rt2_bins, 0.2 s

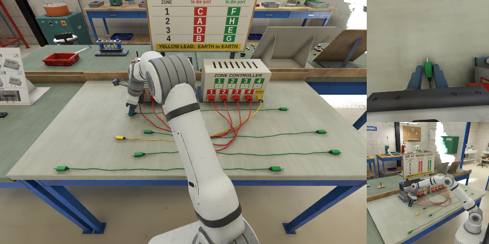R 705 177 16, 10 30 -95, 96 -29 0, 24. Base. Camera 3 125 550, 70 -22 -68, -30 -95 0

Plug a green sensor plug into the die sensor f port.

0 127 127 128 143 125 128 200 128 128 128
